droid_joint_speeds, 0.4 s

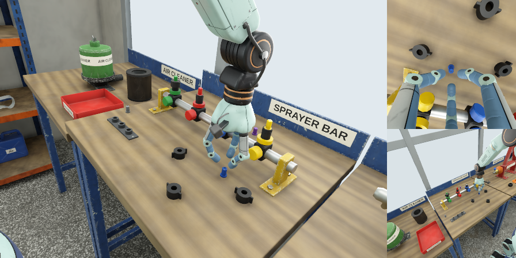R joints 10 31 100 2 42 -87, 489 -87 55, 0 0 -100, 24 97 0, 28, tips 0 -22 146, 19 11 146, -19 11 146. Torso joints 274. Base. Camera 94 -353 395, 62 60 -50, 73 -68 8

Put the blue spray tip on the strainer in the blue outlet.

[0.01, 0.12, 0.03, 0.01, -0.15, -0.02, 0.87, 0.000, 0.011, -0.005, -0.016, -0.010, -0.006, 0.017, -0.009, -0.006, 0.000, 0.000, 0.000, 0.000]
